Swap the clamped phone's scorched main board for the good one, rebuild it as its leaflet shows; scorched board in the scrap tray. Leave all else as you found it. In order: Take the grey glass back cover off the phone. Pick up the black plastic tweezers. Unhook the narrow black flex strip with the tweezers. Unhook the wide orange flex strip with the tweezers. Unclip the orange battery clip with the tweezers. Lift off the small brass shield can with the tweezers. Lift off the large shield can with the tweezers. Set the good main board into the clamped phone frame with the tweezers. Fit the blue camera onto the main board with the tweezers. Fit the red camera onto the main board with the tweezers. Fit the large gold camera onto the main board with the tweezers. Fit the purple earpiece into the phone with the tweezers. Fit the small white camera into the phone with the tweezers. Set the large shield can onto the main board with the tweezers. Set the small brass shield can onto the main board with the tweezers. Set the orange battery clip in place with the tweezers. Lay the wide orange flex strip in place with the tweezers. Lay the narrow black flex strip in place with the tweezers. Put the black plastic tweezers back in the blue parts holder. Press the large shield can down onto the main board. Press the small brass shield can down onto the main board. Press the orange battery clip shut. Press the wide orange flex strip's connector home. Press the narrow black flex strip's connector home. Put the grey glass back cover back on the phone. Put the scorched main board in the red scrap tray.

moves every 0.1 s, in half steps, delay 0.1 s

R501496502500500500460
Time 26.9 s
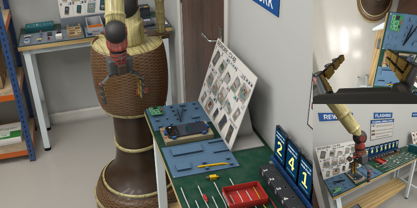C529 R452710641500600500594500534132e451562710

R503496503500500500460
R509494504500500500460
R520490505
R533486505500502500460
R546480507500502500460
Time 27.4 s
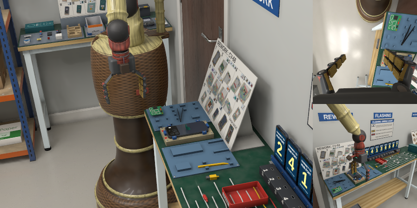C529 R455709642500600500594500534121e452562711

R559476510500502500460
R570472513500502500460
R579470512500504500460
R587466512499504498460
R594466514501504498460
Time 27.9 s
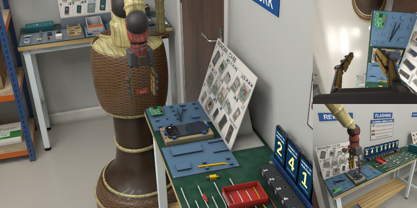C529 R474703644499600499595501531075e460559716

R600464514501504498460
R605462515499504498460
R606458515499504498464
R606458515501504498500
R604460513501504498500
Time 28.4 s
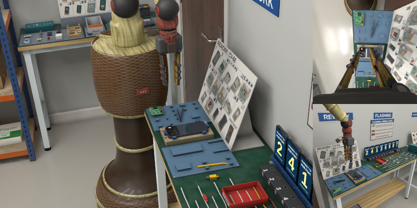C529 R502693648499600499596501528030e469556722

R600462512501504498500
R593466512501504498500
R587468512501504498500
R578468510
R569472509499502498500
